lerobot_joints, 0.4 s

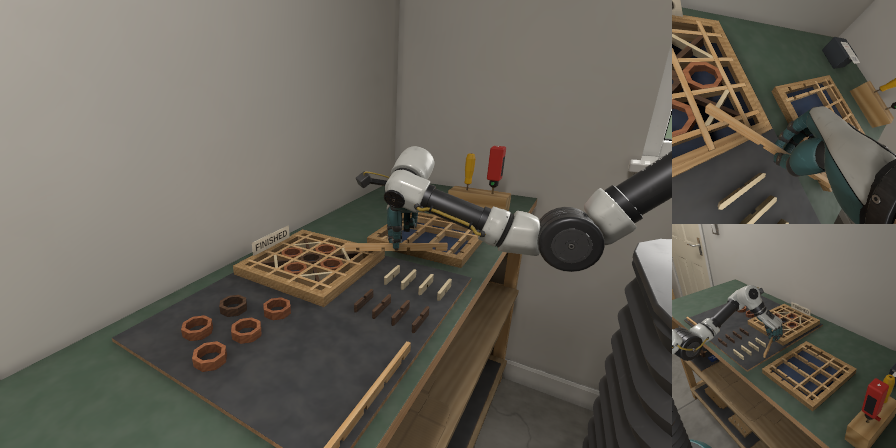R joints 39 -7 69 -34 -92 62, 588 -245 71, -3 11 -99, 45 -89 -11, 3, tips 14 38 125, 21 56 125, 3 56 125, -10 40 66, -21 39 59. Torso joints 396. Base. Camera 305 602 469, 43 -82 -36, -89 -46 -2
{"j1.pos": 38.7, "j2.pos": -7.2, "j3.pos": 69.4, "j4.pos": -33.5, "j5.pos": -92.2, "j6.pos": 61.6, "grip.pos": 4, "thumb_x.pos": 14.4, "thumb_y.pos": 37.9, "thumb_z.pos": 124.9, "index_x.pos": 21.5, "index_y.pos": 56.3, "index_z.pos": 125.1, "middle_x.pos": 3.1, "middle_y.pos": 56.4, "middle_z.pos": 125.1, "ring_x.pos": -9.9, "ring_y.pos": 40.0, "ring_z.pos": 66.1, "little_x.pos": -21.2, "little_y.pos": 39.3, "little_z.pos": 59.2, "t1.pos": 395.6, "forward.pos": 0.0, "left.pos": 0.0, "turn_left.pos": 0.0}

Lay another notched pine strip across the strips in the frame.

{"j1.pos": 38.7, "j2.pos": -7.3, "j3.pos": 69.3, "j4.pos": -33.7, "j5.pos": -92.2, "j6.pos": 61.6, "grip.pos": 0, "thumb_x.pos": 15.3, "thumb_y.pos": 50.3, "thumb_z.pos": 121.0, "index_x.pos": 21.0, "index_y.pos": 50.1, "index_z.pos": 122.9, "middle_x.pos": 3.5, "middle_y.pos": 52.1, "middle_z.pos": 122.6, "ring_x.pos": -9.9, "ring_y.pos": 40.0, "ring_z.pos": 65.8, "little_x.pos": -21.3, "little_y.pos": 39.8, "little_z.pos": 58.8, "t1.pos": 395.6, "forward.pos": 19.1, "left.pos": -8.7, "turn_left.pos": -9.1}
